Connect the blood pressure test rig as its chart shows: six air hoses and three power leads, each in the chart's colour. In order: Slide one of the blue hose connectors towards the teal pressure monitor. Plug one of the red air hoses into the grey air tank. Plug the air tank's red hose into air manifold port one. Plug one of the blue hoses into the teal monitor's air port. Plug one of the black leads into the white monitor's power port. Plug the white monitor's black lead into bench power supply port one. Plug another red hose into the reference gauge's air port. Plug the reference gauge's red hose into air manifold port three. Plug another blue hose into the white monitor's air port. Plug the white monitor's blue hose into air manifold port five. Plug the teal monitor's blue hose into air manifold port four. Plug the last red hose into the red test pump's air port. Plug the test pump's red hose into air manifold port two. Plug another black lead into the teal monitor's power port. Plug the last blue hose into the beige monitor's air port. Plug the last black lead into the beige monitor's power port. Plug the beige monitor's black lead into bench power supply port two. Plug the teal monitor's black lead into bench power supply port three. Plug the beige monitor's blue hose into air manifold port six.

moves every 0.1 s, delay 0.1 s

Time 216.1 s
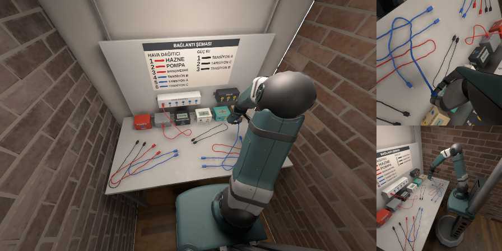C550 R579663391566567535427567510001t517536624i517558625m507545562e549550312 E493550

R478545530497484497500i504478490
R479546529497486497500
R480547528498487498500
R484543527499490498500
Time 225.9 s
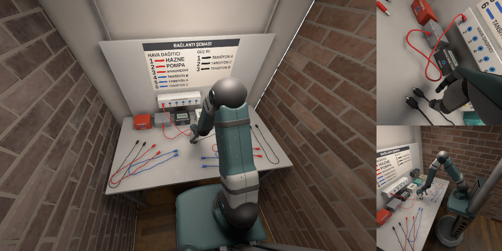C550 R513693386520597511452500588010t515529625i516565625m506543574e526560324 E493550

R489514493507483490500i499501500
R488519492509481489500i499500500
R491521493507485491500
R495518496504492495500
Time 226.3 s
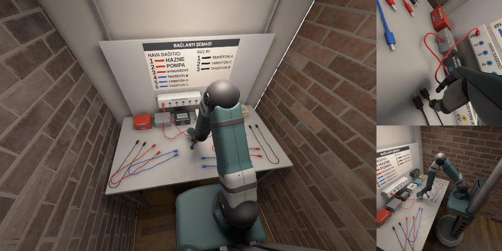C550 R509699383529592528432500573011t515529625i515566625m506543574e522566328 E493550

R498513498
R499510499t501499500
R499504500
hold
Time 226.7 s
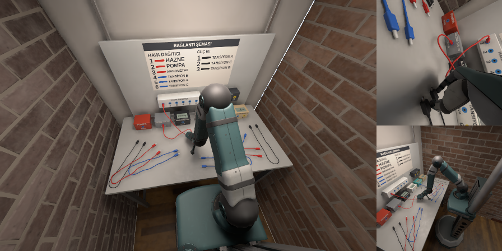C550 R509704383530590531429500570011t515529625i515566625m506543574e520569331 E493550

hold
Rt500505500i500495500
hold
Rt500506500i500494500
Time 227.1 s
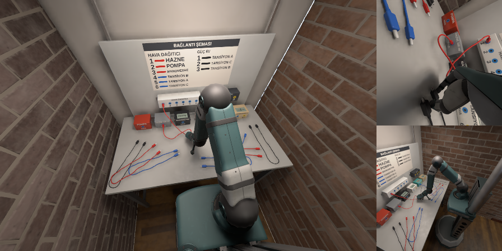C550 R508704383530590531429500570006t515531625i515562626m506543574e520569331 E493550

Rt501505500i501494500
Rt501505500i501494500
R500501500t501503499i501497499
Rt501506497i501493497m500500498
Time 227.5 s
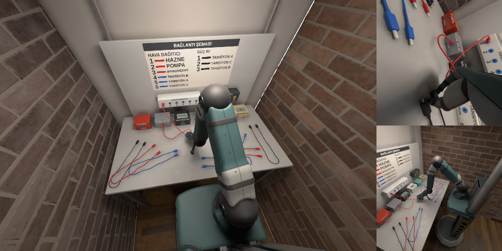C550 R508704383530590531429500570003t515534625i516560626m506543574e520569331 E493550

Rt501513496i502487496m500500497
Rt501514496i502486496
Rm500500497
Rm500500497
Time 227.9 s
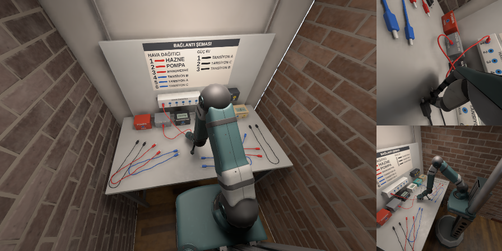C550 R508704383530590531429499570001t515535624i516558626m506543571e520569331 E493550

Rm500500497
Rm500500497
hold
Rm500500497
hold
Rm500500497
hold
R501501500499505505500
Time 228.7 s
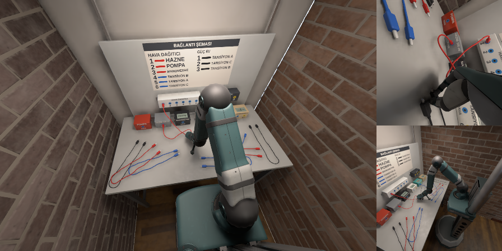C550 R508704383530590531429499570001t515535625i516558626m506544565e520569331 E493550

R502501501499512511500m500501498
R503500501499517516500
R503500501499521519500
R503501501499522522500
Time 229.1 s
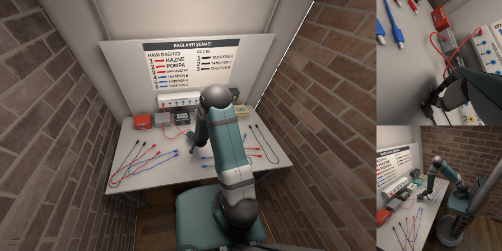C550 R509704383519595525445489583001t512535624i516558626m507545563e522570332 E493550

R503501501499523522500t506513497
R503502500499522523500
R503503500499522523500
R503504499499521523500t509511497
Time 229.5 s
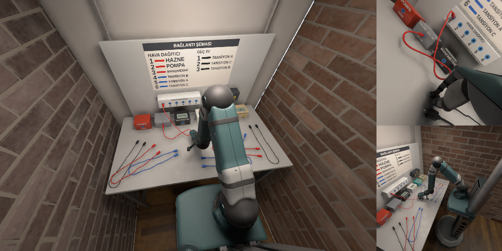C550 R509704383495598521479478595000t510536624i516559626m507545563e524572334 E493550

R504505499500521524500
R504505500500521524500
R503506499500520525500
R503506499500519525500
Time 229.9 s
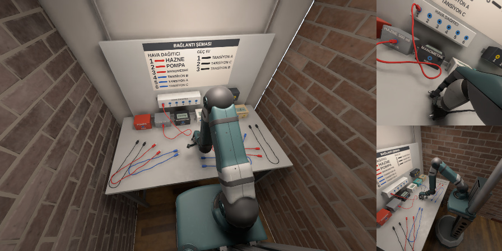C550 R509704383469591526517478596000t513537624i516560627m507545563e525576337 E493550

R503506498499519525500
R503506499500518526500t502509497
R503505499500517525500
R503504499500513520500
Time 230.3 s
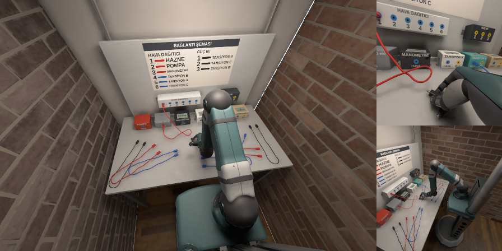C550 R509705383446575538548490587001t518537624i515560627m507545563e526583341 E493550

R503503500500509513500
R502502500500505507500
R501502500
Rt499512497
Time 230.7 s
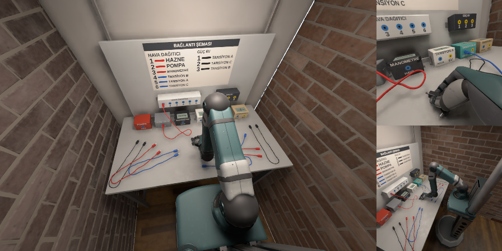C550 R510705383439565544558499581001t518535624i516559626m507545563e526585342 E493550

hold
hold
hold
hold
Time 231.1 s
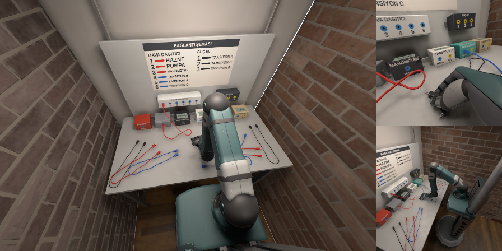C550 R510705383439565544558499581002t517535625i516559626m507545563e526585343 E493550

hold
R500495501t500519493i503480492
R501487504499501500500t501526489i505473488
R501477509497501501500t501524491i504476490
R502469512496502502500t500516494i503482493
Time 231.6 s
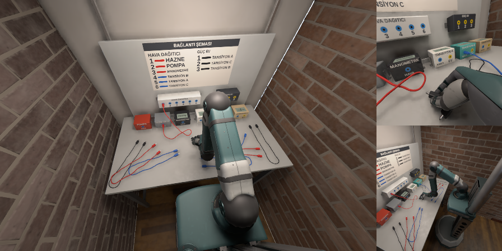C550 R510701384439566544559501581001t516536625i516559626m507545563e527579339 E493550

R503461516493504502500t500513495i502484494
R505454518491505503500t501512496i500485494
R507448516490506503500t502514495i502484494
R508445512489506503500t502514496i502486495
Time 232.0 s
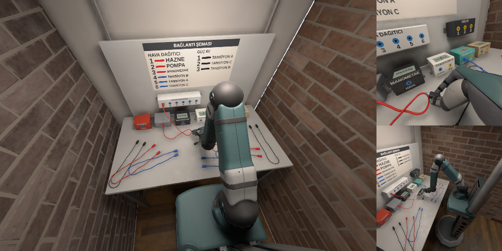C550 R511684390438568540563512577002t514535625i516558626m507545563e531559323 E493550

R510443507488506503500t502517495i503484494
R511443502488507503500t502519494i503481493
R511444496489507503500t503522492i504479491
R511445490489507503500t503524491i504477490
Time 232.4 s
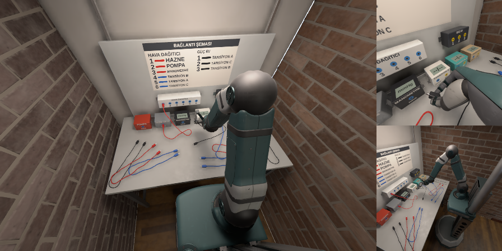C550 R516660392439571535569527567001t515535625i516558626m507545563e535543300 E493550

R512446485489507503500t504526489i505474488
R512447480489507503500t504527489i503473487
R511449476490507503500
R510452472490506502500
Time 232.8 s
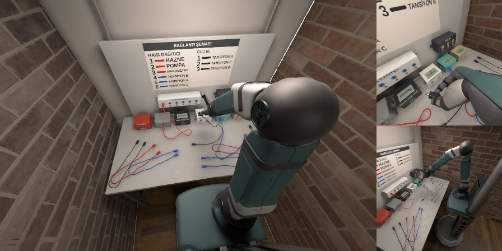C550 R521636385439573531574540554001t514536625i517558626m507545563e538537276 E493550

R510454469490507502500
R512461472490508503500
R514489495492510503500
R515520522495512504500
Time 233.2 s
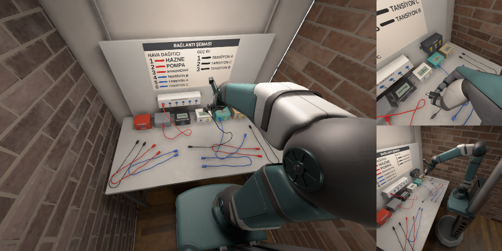C550 R526619374439574529578549539001t514536625i517558626m507545563e538536263 E493550

R516539536497512504500t505524491i503476490
R517544536499511503500t505521492i503479491
R518545531500510503500t505523491i503477490
R518547529501510503500t504525490i502474488
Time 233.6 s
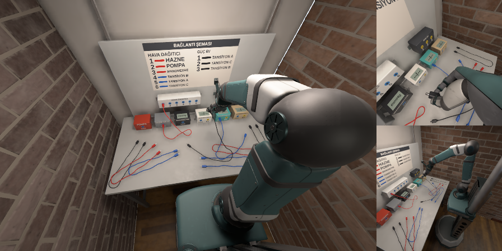C550 R532634387440572536580555523001t515536625i520558626m507545563e539538284 E493550

R518550528501510503500t505526489i502473487
R518552525500510503500
R517553521500509503500
R516554519501509502500
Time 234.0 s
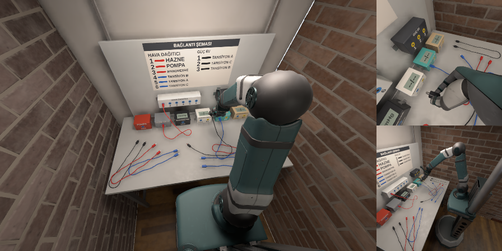C550 R539655398443570543580559512001t517535625i516558626m507545563e541546305 E493550

R515555518501508502500
R512556516501507502500
R508556516501506502500
R505554517501504502500t501526489i505474488
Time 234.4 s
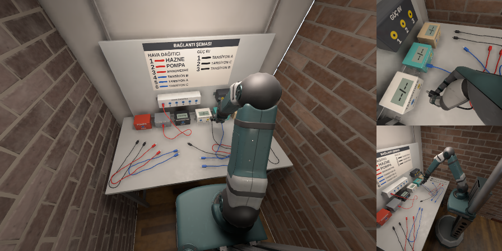C550 R543678406445567550579562503001t518536625i516558626m507545563e544559324 E493550

R501545518
R498534518
R497521516
R498511513
